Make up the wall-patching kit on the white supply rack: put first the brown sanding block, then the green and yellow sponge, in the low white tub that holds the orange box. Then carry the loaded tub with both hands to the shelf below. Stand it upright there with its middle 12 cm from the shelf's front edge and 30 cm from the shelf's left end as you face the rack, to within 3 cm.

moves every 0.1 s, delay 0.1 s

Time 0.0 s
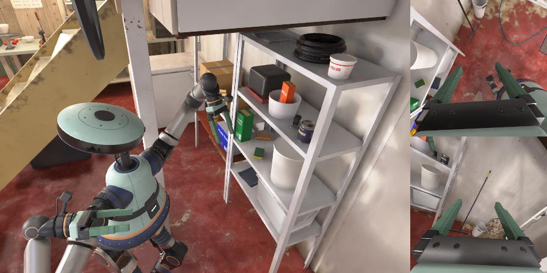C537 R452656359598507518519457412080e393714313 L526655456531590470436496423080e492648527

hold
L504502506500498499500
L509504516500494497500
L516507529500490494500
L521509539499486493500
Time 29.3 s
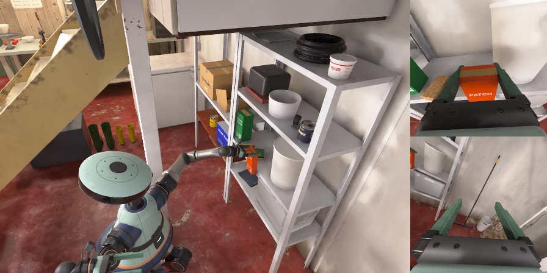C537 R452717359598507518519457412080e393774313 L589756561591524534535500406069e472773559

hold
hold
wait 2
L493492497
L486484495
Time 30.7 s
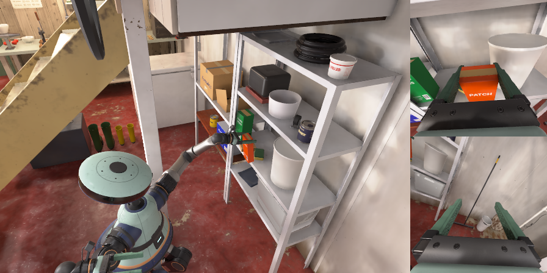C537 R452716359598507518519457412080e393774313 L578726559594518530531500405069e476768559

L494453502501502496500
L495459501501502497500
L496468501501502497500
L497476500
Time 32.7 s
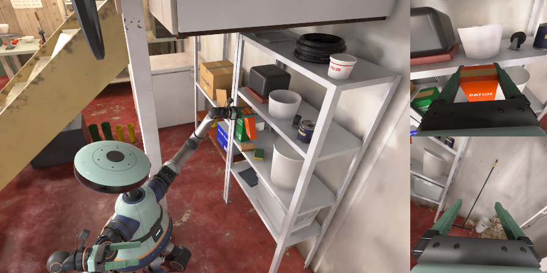C537 R452699359598507518519457412080e392758313 L575683560596511526526500403069e485740556

R500481500e500481500 L500480500e500481500
R499481500e501481500 L500480500e500481500
R499480500e500480500 L499479500e500480500
R500481500e501481500 L499480500e499481500
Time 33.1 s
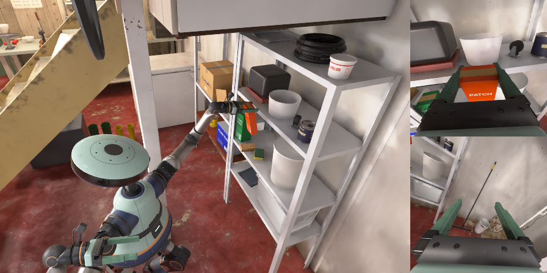C537 R452692359598507518519457412080e392749313 L575676560596511526526500403069e485732556

R500480500e500480500 L499479500e500480500
R500480499e500480500 L500480499e500480500
R500481499e500481500 L500481499e500481500
R499481500e500481500 L500480500e500481500
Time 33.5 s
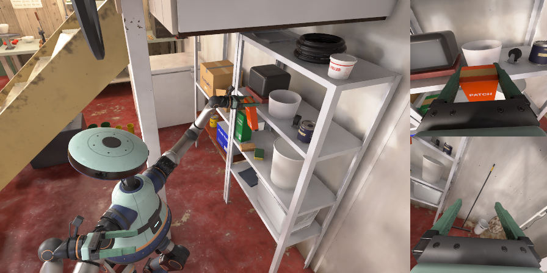C537 R452682359598507518519457412080e392740313 L575666560596511526526500403069e485723556

R499481500e500481500 L500479500e500481500
R500481500e500481500 L500480500e500481500
R500481500e500481500 L499480500e500481500
R500481500e500481500 L499480500e500481500
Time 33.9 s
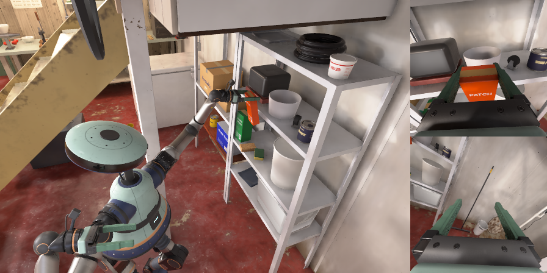C537 R452674359598507518519457412080e392732313 L575658560596511526526500403069e485715556

R499481500e500481500 L500480499e500481500
R500480500e500481500 L500480499e500481500
R500481500e500481500 L500480500e500481500
R500481499e500482500 L499480500e500481500
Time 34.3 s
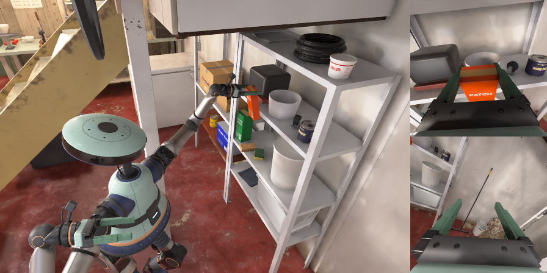C537 R452665359598507518519457412080e392723313 L575649560596511526526500403069e485706556

R499481499e501482500 L500481500e500481500
R499482500e501482500 L500481499e499482500
R500481500e500480500 L500480500e500481500
R500481500e500481500 L499480500e500481500
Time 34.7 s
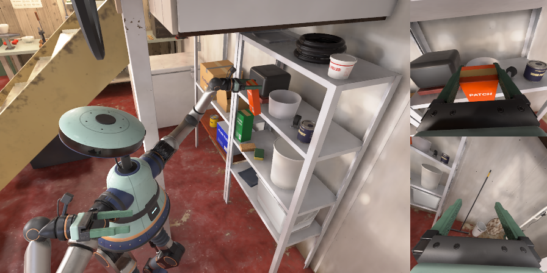C537 R452658359598507518519457412080e392715313 L575642560596511526526500403069e485698556

R500482500e501482500 L499481500e499482500
R500482500e501482500 L499480500e499481500
R500480500e500480500 L500479500e500480500
R499480500e500480500 L500480499e500480500
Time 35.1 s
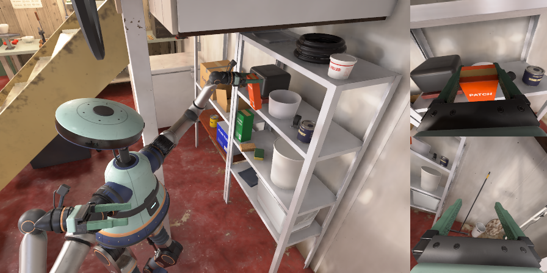C537 R452648359598507518519457412080e392707313 L575632560596511526526500403069e485690556

R499480499e500480500 L499479499e500480500
R500481499e500481500 L499480500e500481500
R500481500e501481500 L500480500e500481500
R500480500e500480500 L500480500e500480500
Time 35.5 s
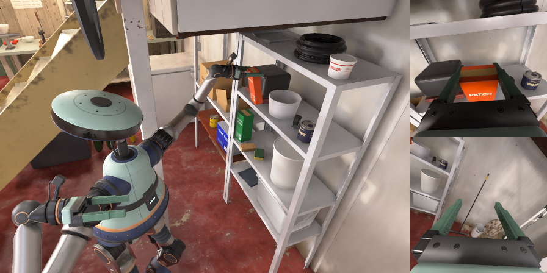C537 R452640359598507518519457412080e392698313 L575624560596511526526500403069e485681556

R500481500e501481500 L500480500e500480500
R499483500e502483500 L499482500e499482501
R499486500e505487501 L499485499e498485501
R500491500e505491500 L500490499e498490501
